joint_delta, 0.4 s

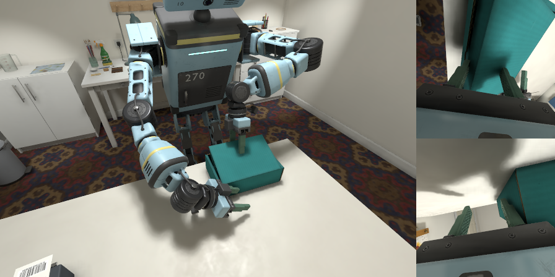R joints 89 18 -84 36 -40 64 -97, 633 -79 838, -1 85 -53, -100 -1 0, 59. L joints 115 14 -106 106 -110 71 6, 467 -10 910, 30 -9 -95, 95 0 30, 61. Torso joints 443. Base. Camera 954 -304 1391, -74 27 -62, 36 93 -2

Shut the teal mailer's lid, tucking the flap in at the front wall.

R514602513547492533500501 L453490538374696522329499 B500500500
